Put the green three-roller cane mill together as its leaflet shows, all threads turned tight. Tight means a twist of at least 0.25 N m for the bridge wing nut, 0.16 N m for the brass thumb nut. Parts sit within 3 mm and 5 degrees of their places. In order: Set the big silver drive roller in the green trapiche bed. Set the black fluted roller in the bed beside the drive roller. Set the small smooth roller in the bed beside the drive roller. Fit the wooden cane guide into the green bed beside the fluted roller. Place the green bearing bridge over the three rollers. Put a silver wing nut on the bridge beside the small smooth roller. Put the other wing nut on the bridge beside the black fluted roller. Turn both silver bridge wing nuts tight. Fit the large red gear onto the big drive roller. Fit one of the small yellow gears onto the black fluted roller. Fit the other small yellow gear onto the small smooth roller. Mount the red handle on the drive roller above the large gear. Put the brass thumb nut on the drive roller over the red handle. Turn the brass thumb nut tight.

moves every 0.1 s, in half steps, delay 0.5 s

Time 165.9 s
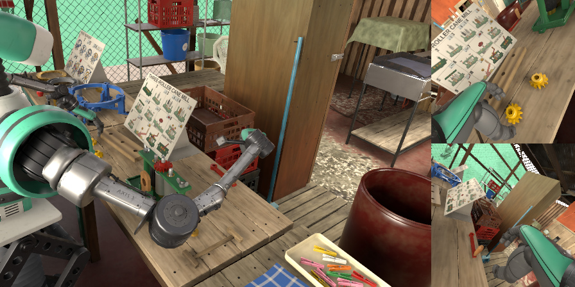C530 R532649501500591541501459591048t515515624i523578625m506578625r490540566l479539559e485631394 L371703603500600500402500479066t515494625i523413626m506413625r490460566l478461560e298613546

hold
hold
L500500500
hold
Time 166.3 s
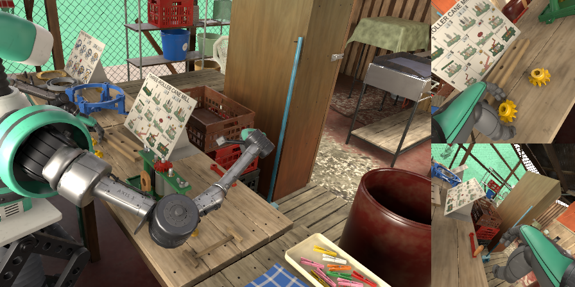C530 R532649501500591541501459591048t515515624i523578625m506578625r490540566l479539559e485631394 L371709603500600500403500474066t515494625i523413626m506413625r490460566l478461560e300615547

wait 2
Lt500496500i500504500m500505500
hold
Lm500505500
Lt500496500i500504500m500505500
Li500504500m500505500
Lt500497500i500505500m500505500
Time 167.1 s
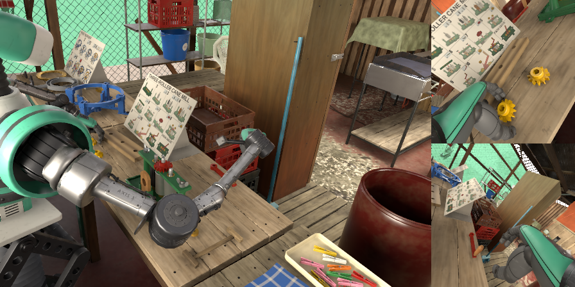C530 R532649501500591541501459591048t515515624i523578625m506578625r490540566l479539559e485631394 L371709603500600500403500474062t515492625i523414626m506415625r490460566l478461560e300615547

Lt500496500i500505500m500505500
Lt500496500i501505500m500505500
Lt500496500i501505500m500505500
Lt500496500i500505500m500500499
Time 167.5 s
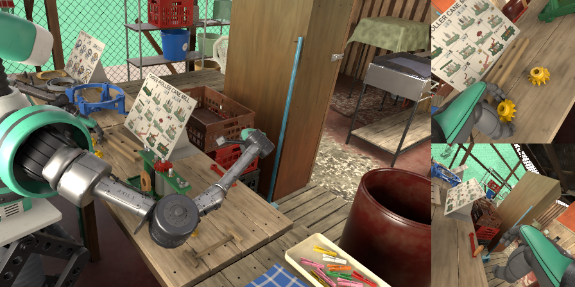C530 R532649501500591541501459591048t515515624i523578625m506578625r490540566l479539559e485631394 L371709603500600500403500474054t515488625i523419626m506421625r490460566l478461560e300615547

Lt500498499i500502499m500502499
Lt500491499i499504499m500504499r500500498l501500498
Lt501484497i499507498m500508498r500500497
Lt501482497i499508499m500508498l501500497
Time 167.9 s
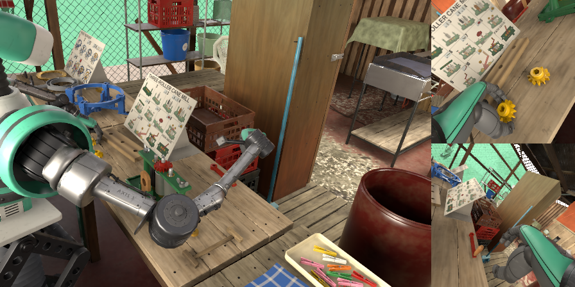C530 R532649501500591541501459591048t515515624i523578625m506578625r490540566l479539559e485631394 L371709603500600500403500474045t515485625i524424626m506426626r490460566l478461560e300615547

L500488500t501482497i499509499m499509498r500500497l501500497e500488502
L502470500500498500500r500500497
L513446491r500500497l500500498
L530430474498496500500r500500497l500500498
L552424461498494500500
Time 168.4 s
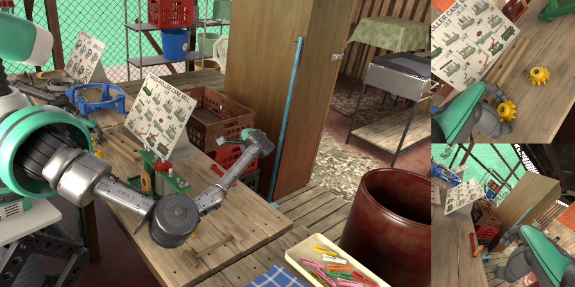C530 R532649501500591541501459591048t515515624i523578625m506578625r490540566l479539559e485631394 L371709603500600500403500474042t515483624i523426625m507427625r490460564l479461558e300615547

L565428450500492500500r500500497l500499498
L573436444500494500500
L576440439500494498500r500499498l500499498
L578444437498494498500
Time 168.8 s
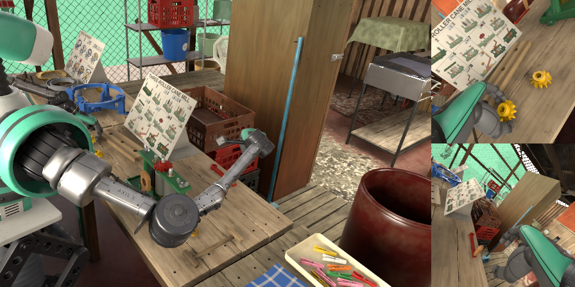C530 R532649501500591541501459591048t515515624i523578625m506578625r490540566l479539559e485631394 L373700601500600500404500473041t515483624i523426625m506427625r490460561l479461555e297610545

L578448435498494500500e519482513
L578452433498494500500r499499499l500499499e531482518
L578454433498494500500e535480520
L580456431498494500500e545482523
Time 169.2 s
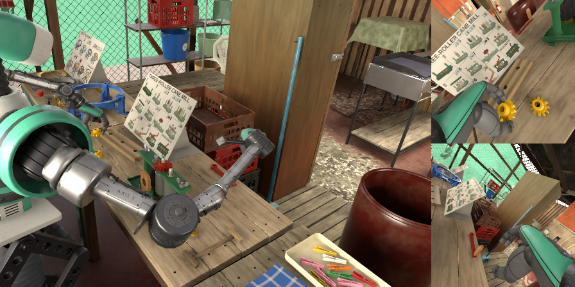C530 R532649501500591541501459591048t515515624i523578625m506578625r490540566l479539559e485631394 L387687590500600501405500468041t515483624i523426625m506427625r491460558l479460553e296607545

L580460429500494500500r500499499e554482525
L580462429500492498500
L580462429500492498500
L580464427498494500500
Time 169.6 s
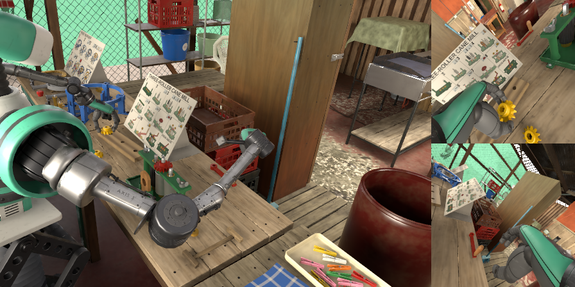C530 R532649501501591541501459591048t515515624i523578625m506578625r490540566l479539559e485631394 L401678578500600500407500464041t515483624i523426625m506427625r490459557l478459552e301603548

L580466425498494500500
L580470425500494500500e585480515
L578472423500492500500e595476508
L578474423500492500500
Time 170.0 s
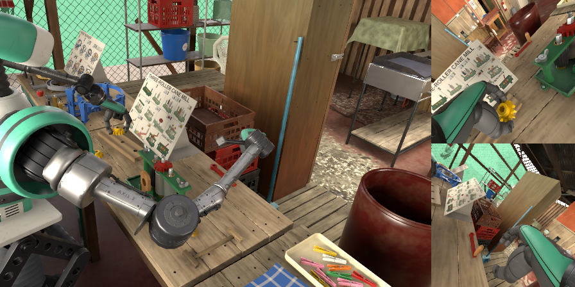C530 R532649501500591541501459591048t515515624i523578625m506578625r490540566l479539559e485631394 L419669561500600501409501459041t515483624i523426625m506427625r490458556l478458551e313600552

L577478421500492500500
L577484421500492500500
L575488421498492498500e601488482
L564498432498492498500
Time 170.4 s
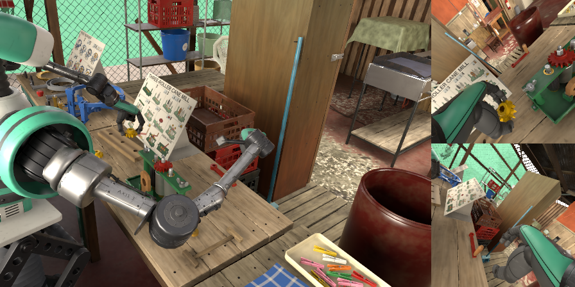C530 R532649501501591541501459591048t515515624i523578625m506578625r490540566l479539559e485631394 L433663548500600500410500455041t515483624i523426625m506427625r490458556l478458551e331596555

L547510447500492500500
L528518466500494500500
L511526485
L502522498
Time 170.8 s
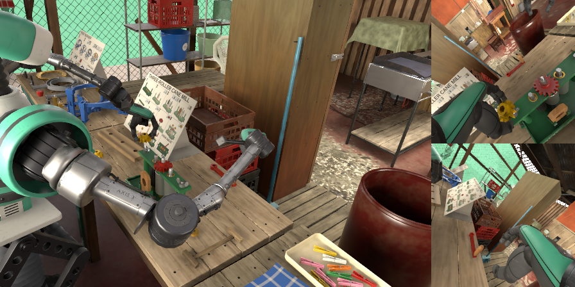C530 R532649501500591541501459591048t515515624i523578625m506578625r490540566l479539559e485631394 L448660531500600501413500450041t515483624i523426625m506427625r490458556l478458551e352594553

L498512500
hold
hold
hold
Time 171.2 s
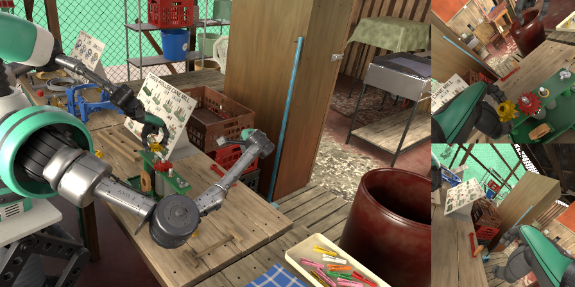C530 R532649501500591541501459591048t515515624i523578625m506578625r490540566l479539559e485631394 L457662521500600500416500446041t515483624i523426625m506427625r490458556l478458551e363595549

hold
hold
hold
L498508504502502500500
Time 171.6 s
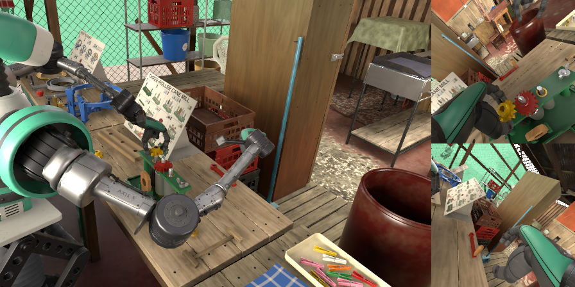C530 R532649501500591541501459591048t515515624i523578625m506578625r490540566l479539559e485631394 L457665521500600500416500446041t515483624i523426625m506427625r490458556l478458551e363596549

L498516508504504502500
L498516506504506502500
L500510502502506500500
L500506502500506500500t500482497i501508499r500499500
L500504502500506500500
L498502500500494500500
L498504500500482500500
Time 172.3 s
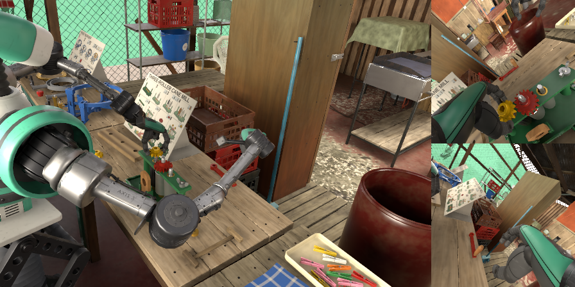C530 R532649501500591541501459591048t515515624i523578625m506578625r490540566l479539559e485631394 L457667522499600502415500448041t515483624i523426625m506427625r490458556l478458551e363597549

L500504500500490500500
L500504500500504500500
hold
hold
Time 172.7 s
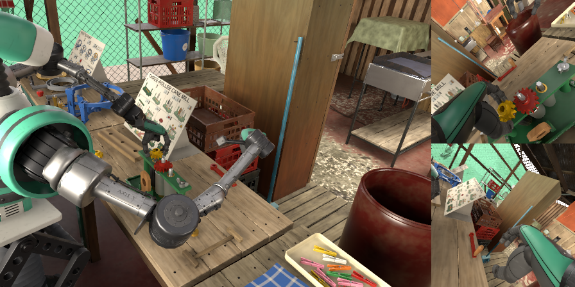C530 R532649501500591541501459591048t515515624i523578625m506578625r490540566l479539559e485631394 L457668522499600502413501451042t515483624i524426626m506427625r490457556l478458551e362598550

hold
hold
hold
L500502500502506500500e502490498
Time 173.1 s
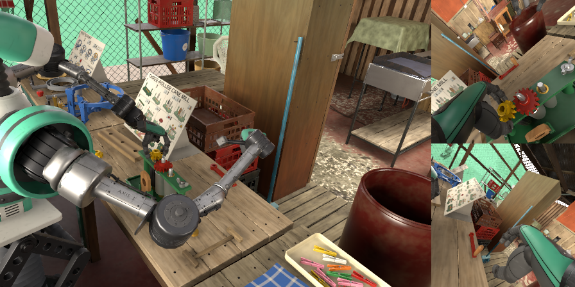C530 R532649501500591541501459591048t515515624i523578625m506578625r490540566l479539559e485631394 L457669522499600502415501447042t514483624i524426626m506427625r490457556l478458551e363599549

L500504498504510502500e498490500
L500504498502504502500
L500506500500494500500t502482497m499509497
L500506500500490500500
L498504500500490500500
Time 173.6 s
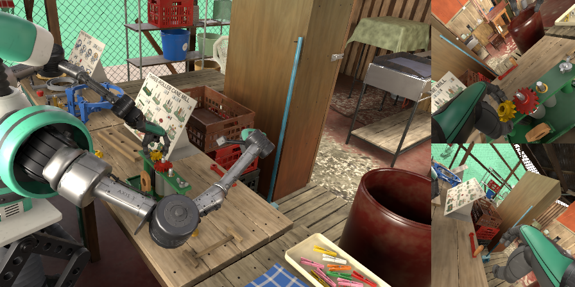C530 R532649501500591541501459591048t515515624i523578625m506578625r490540566l479539559e485631394 L457670522500600503414501450042t514483624i524426626m506427625r490457556l478458551e363598549

L498504498500498500500
L500504498500506500500
L500508500
L500508500
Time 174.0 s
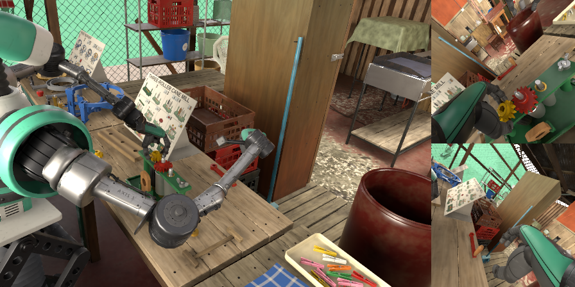C530 R532649501500591541501459591048t515515624i523578625m506578625r490540566l479539559e485631394 L457671522499600503415501448042t515483624i524426626m506427625r490457556l478458551e364598549

L498508500
hold
L500502500
hold
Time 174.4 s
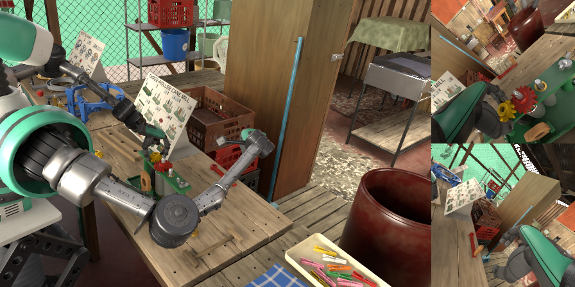C530 R532649501500591541501459591048t515515624i523578625m506578625r490540566l479539559e485631394 L457672522499600503414501448042t515483624i524426626m506427625r490457556l478458551e364599549

hold
hold
Lt501491499i500504499m500504499
Lt500499500i500500501m500500501
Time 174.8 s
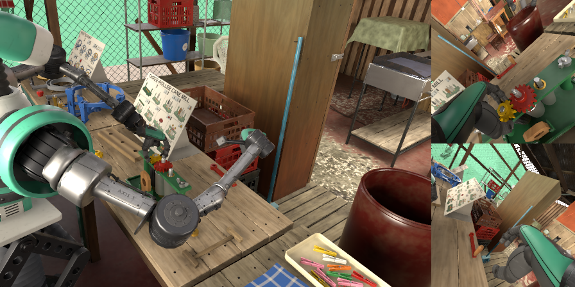C530 R532649501500591541501459591048t515515624i523578625m506578625r490540566l479539559e485631394 L457674522499600503414501448042t515483624i524426626m506427625r490457556l478458551e364600549

Lt500501500i500499500m500499500
Lt500501500i500498500m500498500
Lt500502499i500498499m500498499
Lt500502500i500497500m500497500
Lt500507500i500492500m500492500r500501502l500501501
Lt500505500i500493500r500502506l500502505
Lt500502500i500496500r500501505l500501504
Lr500501503l500501503
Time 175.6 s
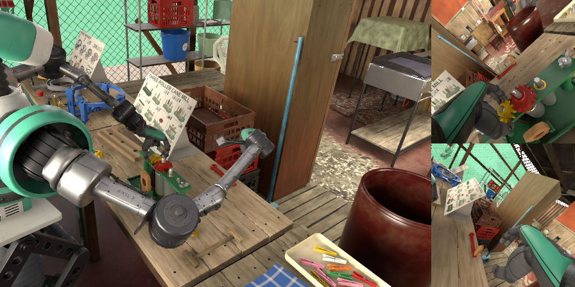C530 R532649501500591541501459591048t515515624i523578625m506578625r490540566l479539559e485631394 L457674522499600503414501448046t515486624i524424626m506425625r490457556l478458551e364600549

L498488498r500500502l500500502
L498468498r500500502
L496446506t500504500i500496500m500496500r500500503
L493434520l501500502e480466503
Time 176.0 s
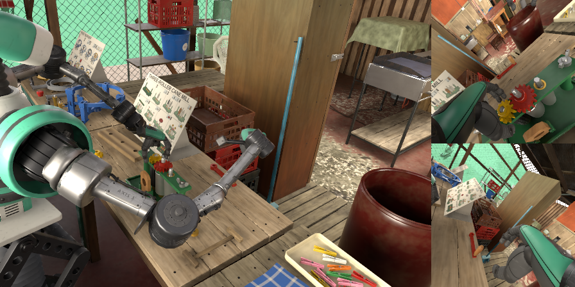C530 R532649501500591541501459591048t515515624i523578625m506578625r490540566l479539559e485631394 L457674522499600503414501448059t515491624i524416626m506417625r490459561l478460555e364600549

L483436543504500494500r500500502e451466513
L464450570509500481500e419482521
L446470593518498467500m500499500r500501501l500500501e389506525
L432488600525496456500r500501501e367532522
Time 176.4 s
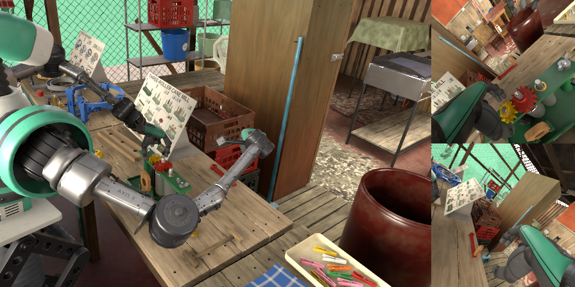C530 R532649501500591541501459591048t515515624i523578625m506578625r490540566l479539559e485631394 L457668522499600503414501448059t515490624i524416626m506416625r490459563l478460557e363598549

L426502595529494456500l500501501e364546512
L421514587530494462500e378554497
L419520581527494476500e389542487
L414528575517494491500e401528480
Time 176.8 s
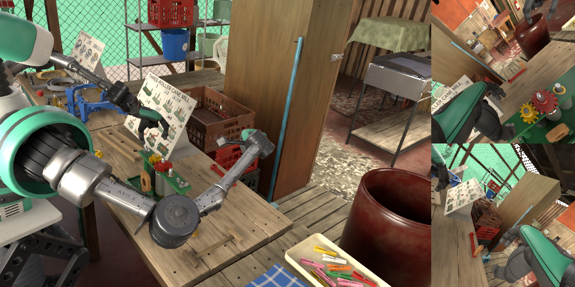C530 R532649501500591541501459591048t515515624i523578625m506578625r490540566l479539559e485631394 L451658536511599510416515448066t515494624i524413626m506413625r490459565l479460559e348594554

L412534569506494504500e416510477
L412538563495494516500
L411540559484494527500
L411546553472494534500
